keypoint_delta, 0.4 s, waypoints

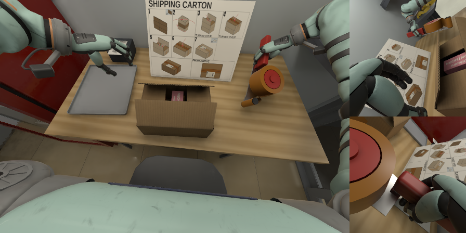R 356 357 417, 0 100 2, -98 0 22, 0, tips 16 55 90, 20 51 102, 5 31 82. L -161 243 281, 23 97 13, -84 26 -48, 44, tips 13 -11 104, 18 -68 105, 3 -68 105. Base. Camera 472, -1 90 44, 100 1 0

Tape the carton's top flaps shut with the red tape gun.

R455425453483501501486498508t509513486i496484493m502492486 L500500500504499502496501497t500501500i500501500m500500501 B500500500
